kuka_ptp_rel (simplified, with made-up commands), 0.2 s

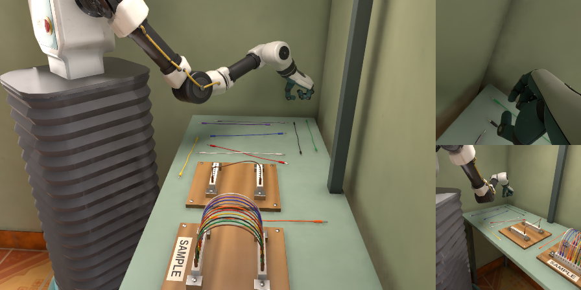R joints 32 12 75 -2 -69 39, 618 -351 79, 14 17 -97, 79 -61 1, 8, tips 18 31 106, 18 64 108, 6 43 74, -10 40 66, -21 39 60. Torso joints 366. Base. Camera -458 -1064 513, 62 65 -44, 72 -69 -1

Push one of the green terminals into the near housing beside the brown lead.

PTP_REL {A1 3.36, A2 1.27, A3 -9.56, A4 1.28, A5 6.18, A6 -0.71}
